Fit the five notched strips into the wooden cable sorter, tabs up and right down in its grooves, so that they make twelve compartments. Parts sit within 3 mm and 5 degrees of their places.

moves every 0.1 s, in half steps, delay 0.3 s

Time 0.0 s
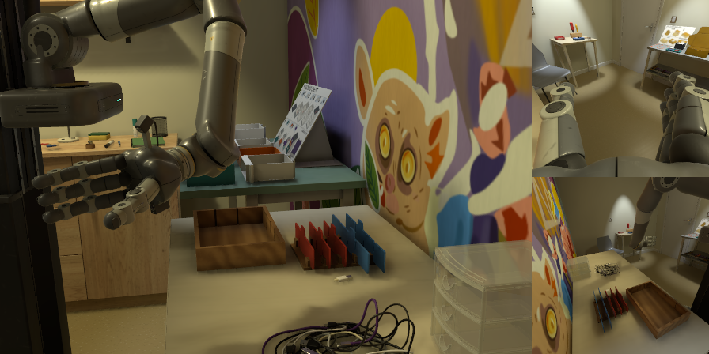C513 R429555443436516425424500565152t500408676i530590678m500590678r470590678e472466556

hold
Ri500503499r500503499
Ri500513494r500513494
Ri500520490r500520490
Ri500527483r500527483
Ri500521485r500521485
Ri500513490r500513490
Ri500507494r500507494
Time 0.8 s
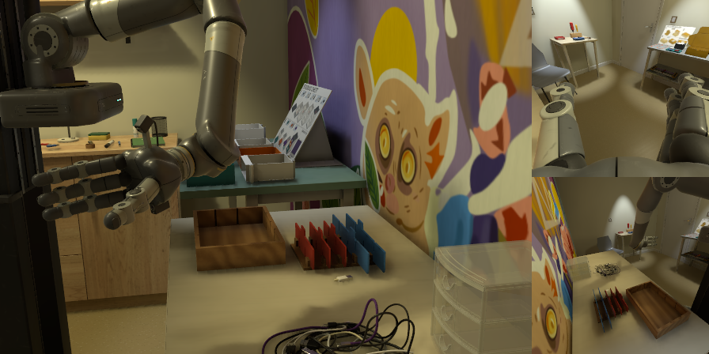C513 R429555443436516425424500565152t500408676i530606671m500590678r470606671e472466556

hold
Rt500501500i500501499m500499500r500501499
R503500503499500498500t500509500m500491500
R510500509500500496500t500512500m500488500
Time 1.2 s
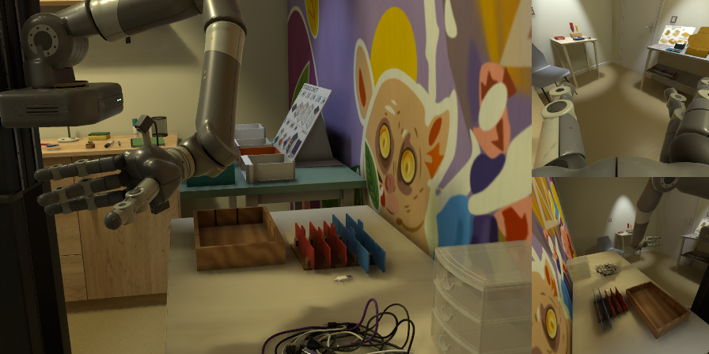C513 R429555443436516425424500565152t500407676i530624658m500590678r470624658e472466556

R519498521498502490500t500511499m500489499
R529498531497504482500t500509499m500490499
R545500545497504475500t500507500m500489500
R558498555497506469500t500507500m500488500
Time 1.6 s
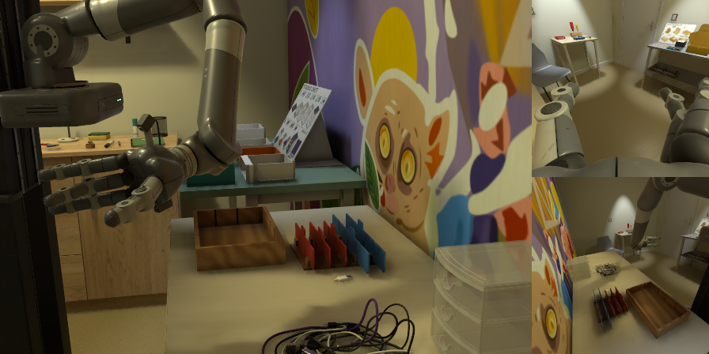C513 R430555444436517425424502565143t500415677i530625657m500581679r470625657e472465557

R569498567496510461500t500507500m500488500
R577500577495512455500t500507500m500488500
R587502584494516451500t500508500m500488500
R591504589495518448500t500508499m500488500
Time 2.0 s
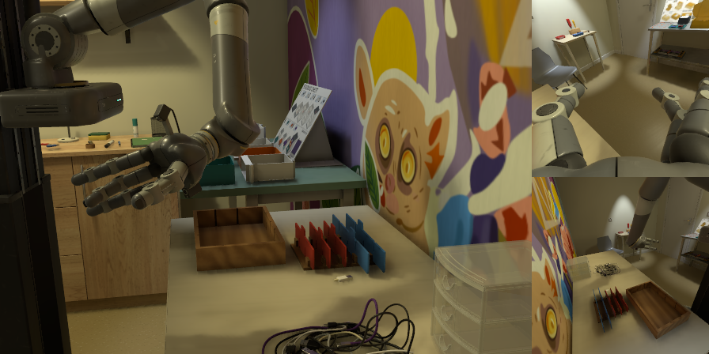C513 R441555455438529427429520568116t500426676i530625657m500565678r470625657e469457562

R591506589497522449500t500509499m500488500
R590508587497524449500t500509500m500488500
R587510584500526451500t500510500m500488500
R583512581501528452500t500510500m500488500
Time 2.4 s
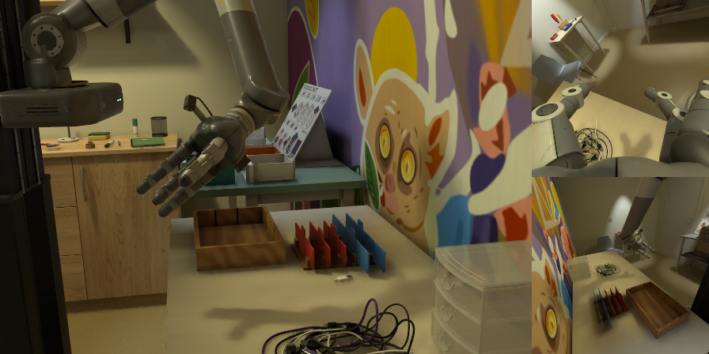C513 R461556474445548432451547573092t500435676i530625657m500551678r470625657e464445569

R582514578501530452500t500510500m500488500
R579516576503532454500t500511500m500488500
R576518573504534455500t500512500m500488500
R573520570504536455500t500512500m500488500
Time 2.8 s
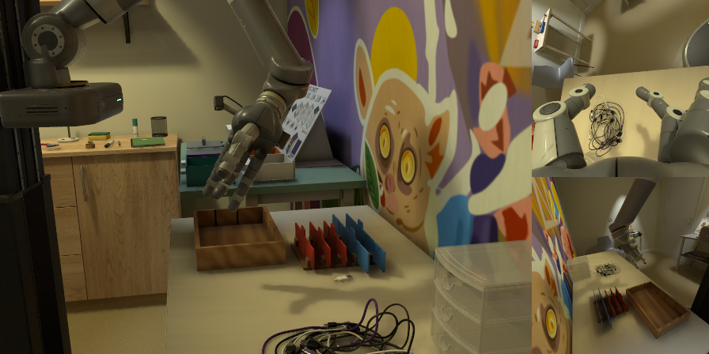C513 R478558491452564440482559579070t500444676i530625657m500538678r470625657e460439572

R571522567507536457500t500512500m500495500
R569524567510538460500t500512500m500495500
R565526563511540461500t500512500m500496500
R564528561511542463500t500512500
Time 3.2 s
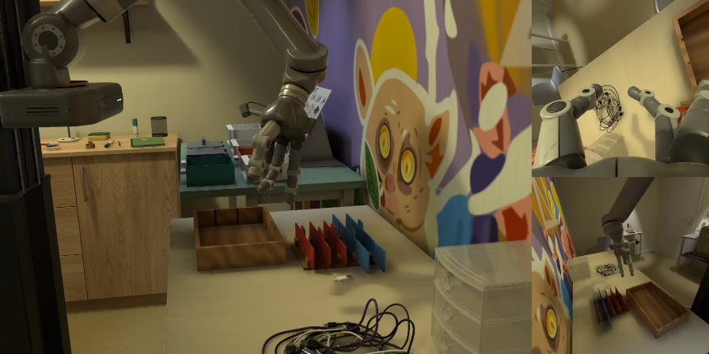C513 R497563510465582454529556578040t500459676i530625657m500522678r470625657e459437574

R561530558514542464500t500512500
R558532555515542466500t500503499i500499501m500494498r500499501e507508495
R554534550516542468500t500510496i500495505m500482493r500495505e509512495
R551538549517542472500t500502499i500500499m500498499r500500499
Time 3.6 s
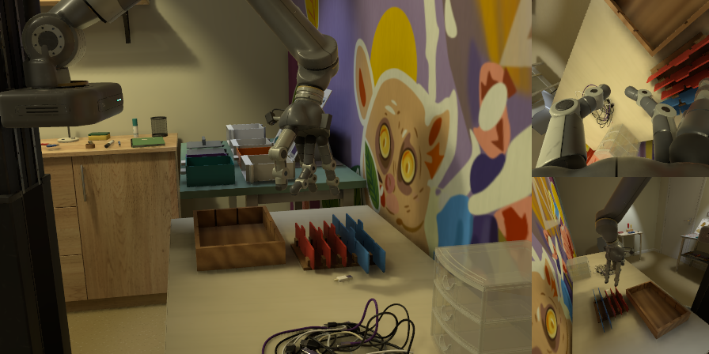C513 R512569525478593469565537566022t500473676i530625657m500518678r470625657e459438573

R549536543518540474500t500509498i500498502m500492497r500498502
R544536541517534478500t500500502i500503497m500510504r500503497
R536534533514530482500t500499501i500501499m500504502r500501499
R532532528513526484500t500498502i500501499m500509503r500501499
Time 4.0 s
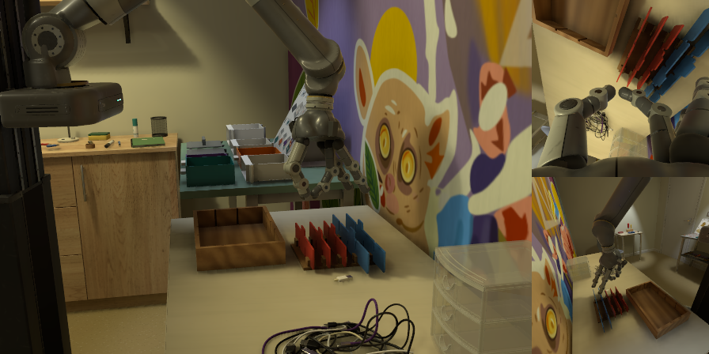C513 R525576537492599485589514543005t500480674i530622659m500508675r470622659e461441573

R527528524513520489500
R520524518510516492500t500500501i500505496r500505496
R516520513508514493500
R513518512i500501499r500501499
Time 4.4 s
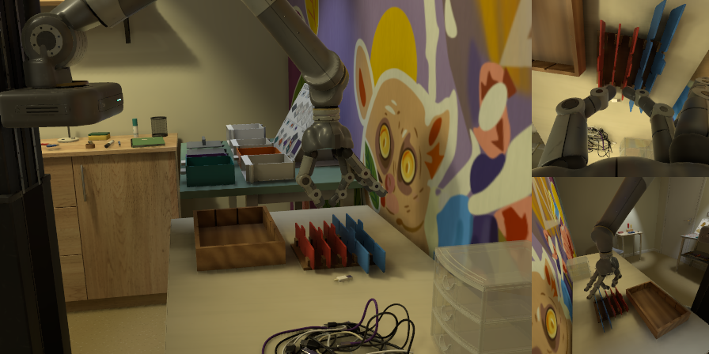C513 R533583545502600496597499523011t500480675i530621660m500515677r470621660e464445570

R508512510503504497500
R505508507
hold
R500500500
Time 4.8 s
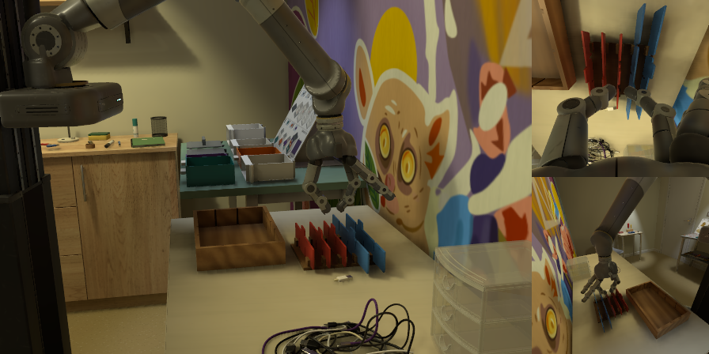C513 R536588548505600500599495515013t500480676i530625657m500517678r470625657e466448568

R500500500
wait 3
R498504501
R499512503
R497522503
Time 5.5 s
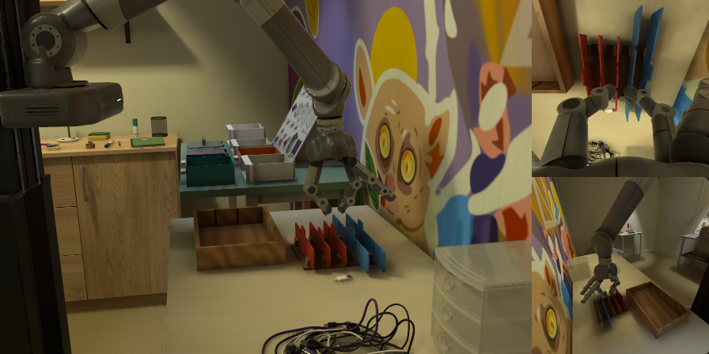C513 R537588549506600501599494514013t500480676i530624657m500517678r470624657e466449568

R494530502500498500500
R496538501
R500540500500500500500t500505500m500496500
R500534500m500495500
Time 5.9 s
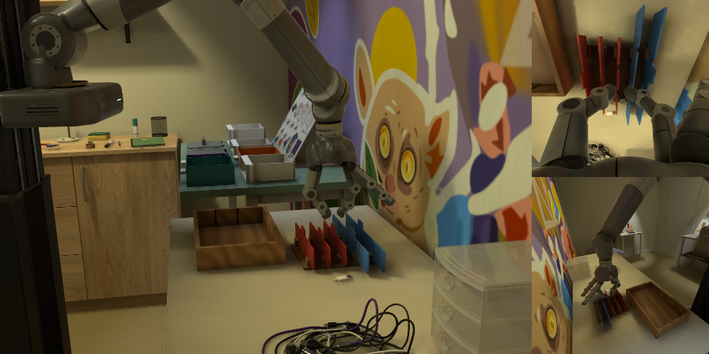C513 R536592549506600501599494515013t500480676i530624657m500517678r470624657e467451568

R500520500t500506500m500495500
R498508501t500506500m500495500
Rt500506500m500495500
R500500500t500501499m500499499
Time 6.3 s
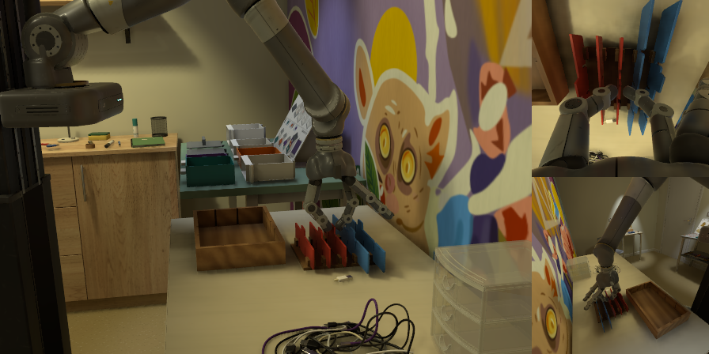C513 R536600550506600501599494515006t500484676i530624657m500513678r470624657e469456568

Rt500509495i500497502m500484492r500497502
R500500500t500519490i500494505m500470483r500494505
R500488500t500526486i500493506m500461476r500493506
R500474500i500492506m500463477r500492506
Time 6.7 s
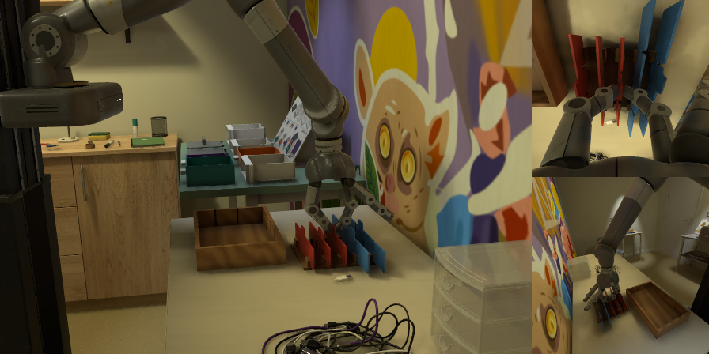C513 R536600550506600501599494515001t500487676i530624657m500511678r470624657e469457567

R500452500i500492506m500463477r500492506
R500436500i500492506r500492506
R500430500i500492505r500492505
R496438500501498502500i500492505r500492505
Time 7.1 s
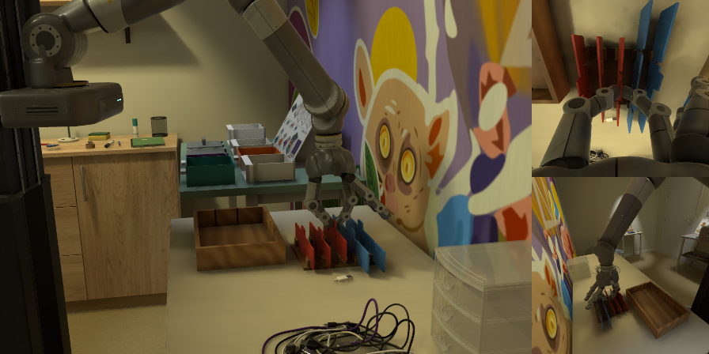C513 R536598550506600501599494515000t500489675i530617664m500509677r470617664e469455568

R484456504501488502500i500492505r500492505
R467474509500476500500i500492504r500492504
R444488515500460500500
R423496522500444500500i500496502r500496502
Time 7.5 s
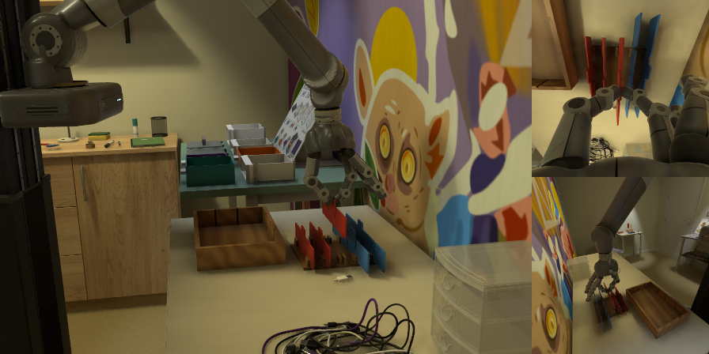C513 R535582550506600501598494517000t500491674i530606671m500507676r470606671e464445568

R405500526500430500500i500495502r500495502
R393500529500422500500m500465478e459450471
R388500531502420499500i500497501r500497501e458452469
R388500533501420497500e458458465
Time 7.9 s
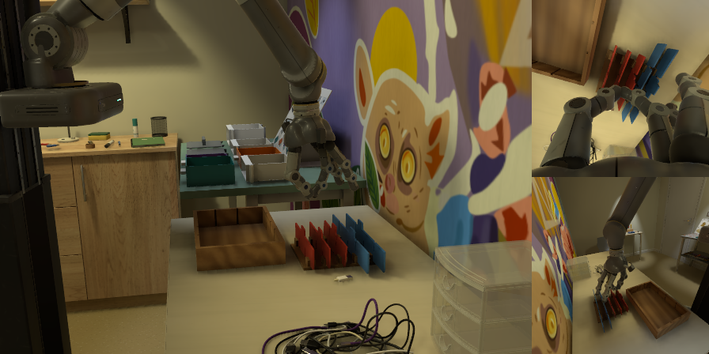C513 R521580554506600503586493551000t500491674i530598675m500507676r470598675e458435565

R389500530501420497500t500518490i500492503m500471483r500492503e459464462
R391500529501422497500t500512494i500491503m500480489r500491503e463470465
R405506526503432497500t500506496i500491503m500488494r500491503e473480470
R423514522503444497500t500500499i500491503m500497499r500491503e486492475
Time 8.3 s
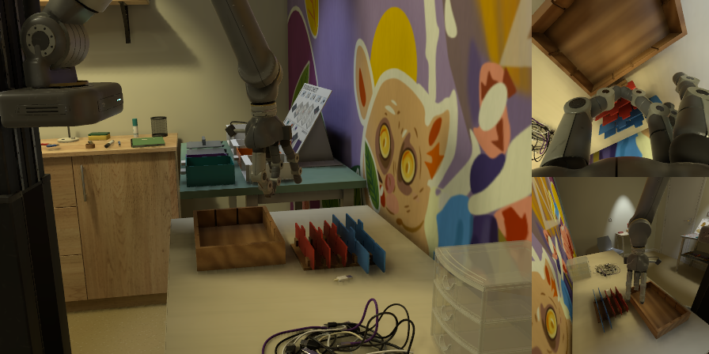C513 R496580561505600507540492591000t500491674i530594676m500507676r470594676e448424558

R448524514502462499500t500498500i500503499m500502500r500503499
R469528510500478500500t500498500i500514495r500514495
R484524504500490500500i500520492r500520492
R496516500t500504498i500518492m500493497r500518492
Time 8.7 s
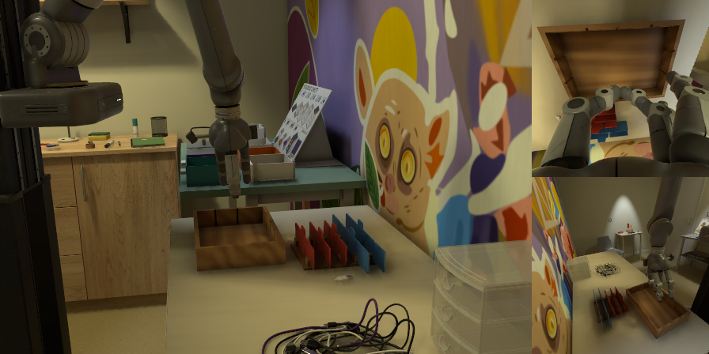C513 R477582566504599510491490599000t500489675i530583680m500508677r470583680e442420551

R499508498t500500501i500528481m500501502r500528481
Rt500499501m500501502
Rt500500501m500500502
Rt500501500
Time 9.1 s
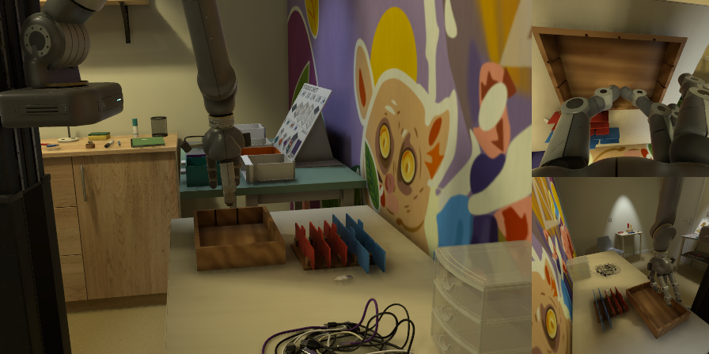C513 R474587567504599511484490598000t500488674i530605671m500508676r470605671e445423551

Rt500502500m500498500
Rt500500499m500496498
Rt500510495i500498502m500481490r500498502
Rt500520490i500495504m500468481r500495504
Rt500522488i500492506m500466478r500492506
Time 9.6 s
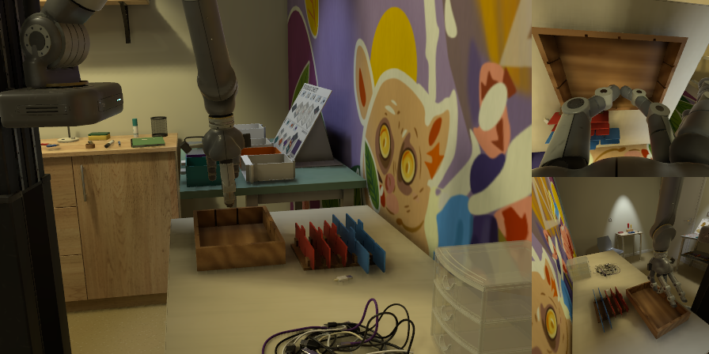C513 R474587567504599511485490598000t500488675i530624657m500509679r470624657e445423551

Rt500515492i500492506m500474485r500492506
Rt500509495i500492506m500483491r500492506
Rt500502498i500492505m500492496r500492505
R502500499t500499499i500493504m500497498r500493504
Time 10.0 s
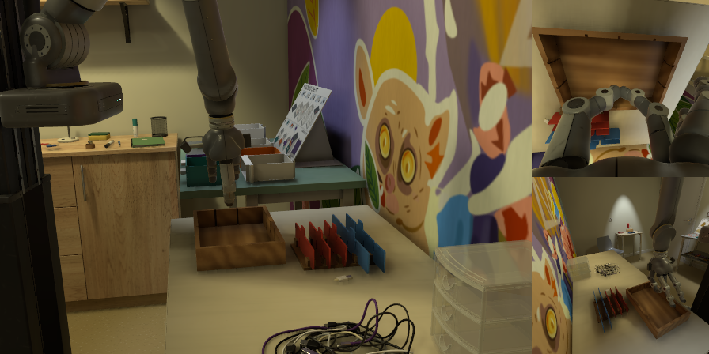C513 R474587567504599511485490598000t500490674i530618662m500506677r470618662e445423551

R512500498501508502500t500497499i500501500m500501499r500501500
R526500494501518502500t500493501i500507496m500509501r500507496
R549500487499534503500t500491501i500513491m500514502r500513491
R572500481497552503500i500512491r500512491
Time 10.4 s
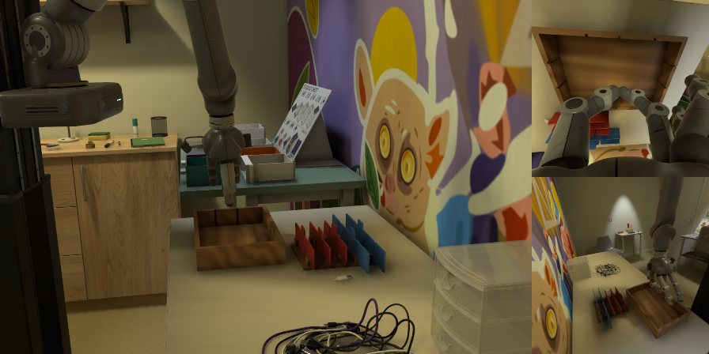C513 R474587567504599511485490598000t500487674i530609668m500507677r470609668e445423551

R596500476498568505500t500496501m500506501r500508494
R611500472500580504500t500499501m500501500
R617500469500584504500m500499500
R617502469500584504500t500501501
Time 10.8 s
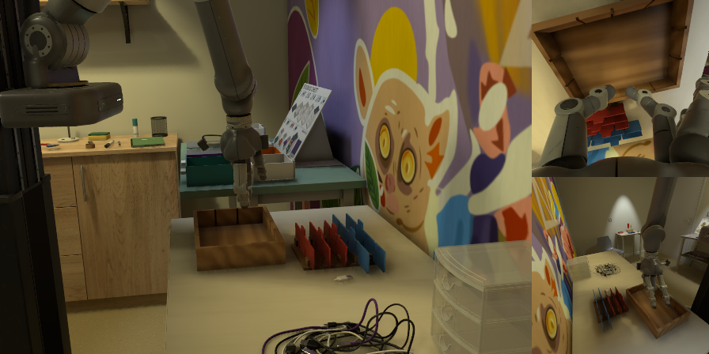C513 R487587564504600508518491598017t500479675i530624658m500519679r470624658e448425553

R618508471499584503500m500499500
R615514470498580501500t500502500m500499500
R601518473497570499500
R582520479497558499500
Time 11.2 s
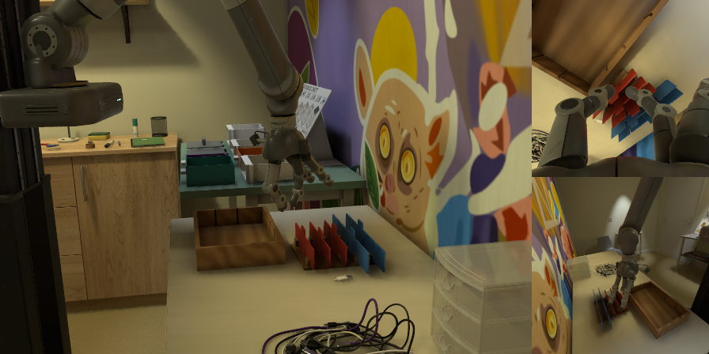C513 R513587557504600505574493567017t500478676i530625657m500519679r470625657e456434560

R554516485497540499500t500501500m500499500
R532510490499524498500
R515504494
R503500497499502498500
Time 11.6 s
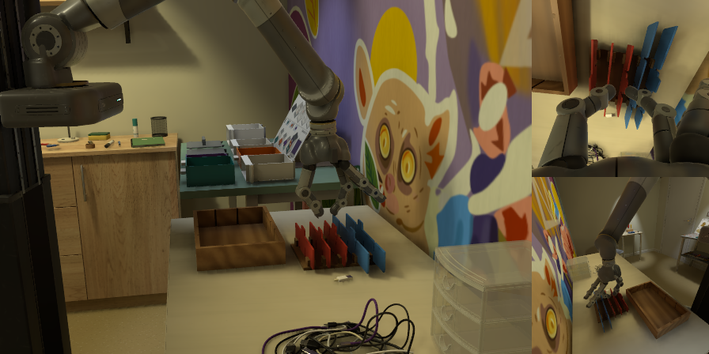C513 R534591551505600502597495522015t500480676i530625657m500518679r470625657e465448569

hold
hold
hold
hold
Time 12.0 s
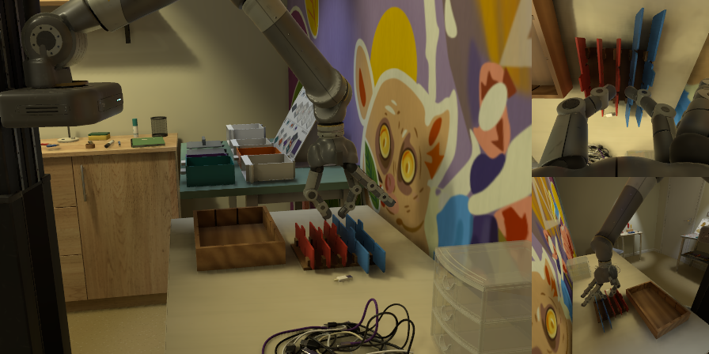C513 R537592550505600501599494514014t500480676i530625657m500518678r470625657e467452570

R499506498
R499516498499498498500e503510503
R499528498e508518503
R500536500t500504500m500495500
R502530499t500505500m500494500
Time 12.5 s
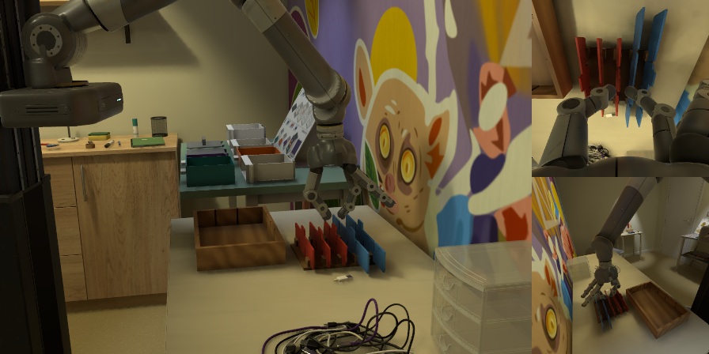C513 R537593550506600501599494515014t500480676i530625657m500518678r470625657e467452570

R497522499t500505500m500494500
R500510500t500505500m500494500
Rt500505500m500494500
Rt500501500m500498499
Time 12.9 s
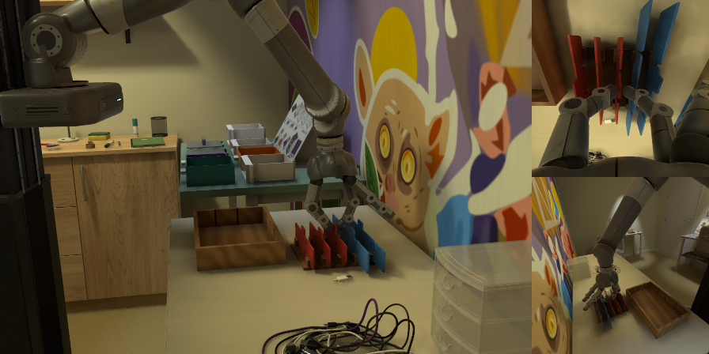C513 R537600550506600501599494516006t500484676i530625657m500513679r470625657e469457570

Rt500509496i500498502m500484492r500498502
R500498500t500519490i500494505m500470482r500495505
R500488500t500526485i500491507m500461474r500491508
R500474500t500525486i500492506m500462475r500492507
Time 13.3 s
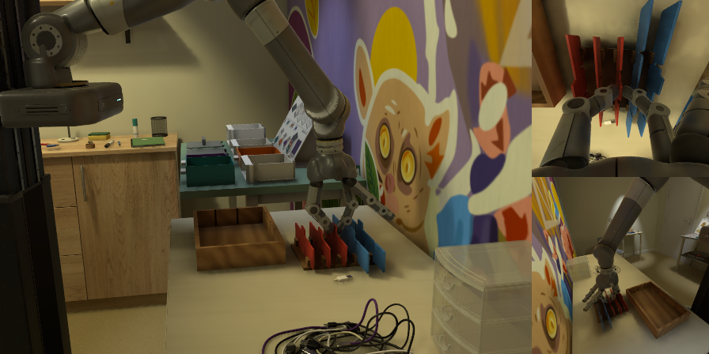C513 R537600550506600501599494516001t500486676i530625657m500510679r470625657e470458570

R500452500i500492506r500492506
R498434501t500524487i500492505r500492506
R497430499i500492505
R496436500500498500500i500492505r500498501
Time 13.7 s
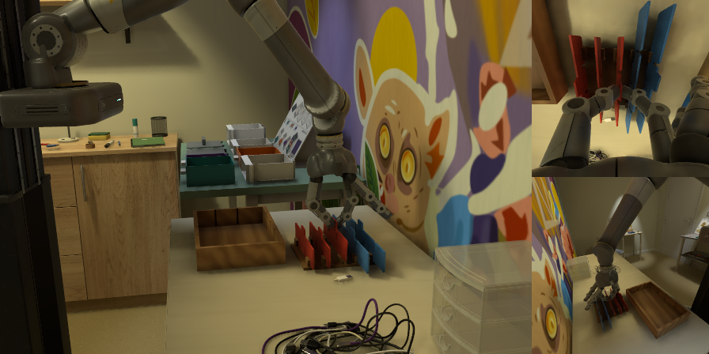C513 R537596550507600501599493516000t500488675i530616664m500509677r470616664e469456570

R484456504501488502500i500492505
R469474510501476502500i500492505
R444488515500460500500i500492504r500496502
R422496520500444500500
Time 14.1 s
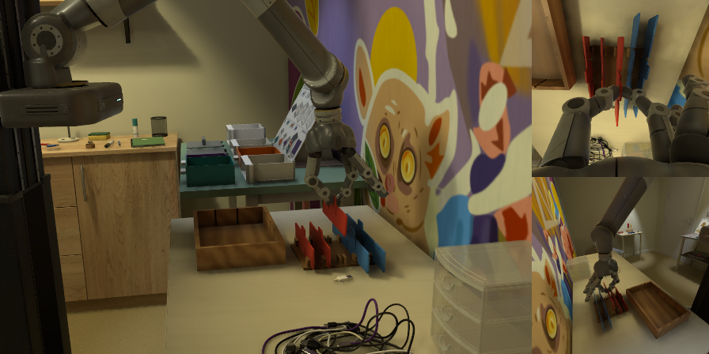C513 R536582550507600501598493517000t500488675i530606671m500509677r470608670e464445571

R402500523500432500500i500496502r500495503
R392500527500422500500i500497501r500495503
R388498531500420500500
R388498531502420499500
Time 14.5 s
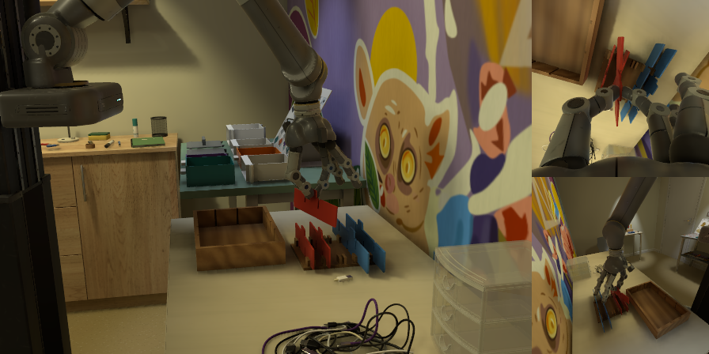C513 R522580554507600503586493551000t500488675i530597675m500509677r470604672e458436567

R387500529501420497500
R391502528503422497500
R404506524503432497500
R422512520501444497500
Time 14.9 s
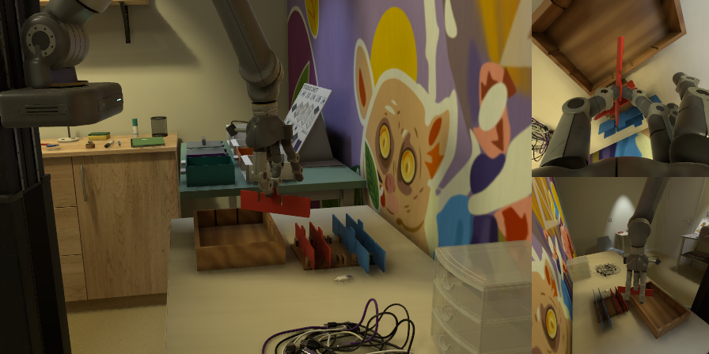C513 R497580561505600507539492591000t500488675i530594676m500509677r470600674e448424558

R446524515502462499500
R469530510502478499500
R486526503
R496516500501498502500
